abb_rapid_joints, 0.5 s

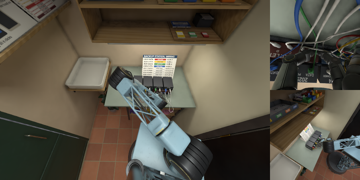R joints -59 79 -39 132 -5 -69 -45, 625 167 47, 72 23 -65, -36 93 -7, 0, tips 0 -12 171, 30 125 157, 0 7 177, -30 119 160. Torso joints 701. Base. Camera 7 224 1000, 53 16 -83, 28 -96 0
MoveAbsJ [-59.0,79.4,-39.3,132.4,-5.3,-68.8,-44.9], vmax, fine, tool0;
g_MoveTo 0.0;
Set_thumb [0.0,-11.6,170.9];
Set_index [30.3,124.5,157.0];
Set_middle [0.0,6.6,177.1];
Set_ring [-30.3,118.6,160.0];
Set_torso [701.1];
Set_base [0.0,0.0,0.0];

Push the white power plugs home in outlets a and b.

MoveAbsJ [-60.0,79.3,-39.3,132.3,-4.3,-66.5,-45.4], vmax, fine, tool0;
Set_thumb [0.0,-6.6,167.8];
Set_index [30.3,125.1,156.8];
Set_middle [0.0,11.5,175.2];
Set_ring [-30.3,116.5,161.5];
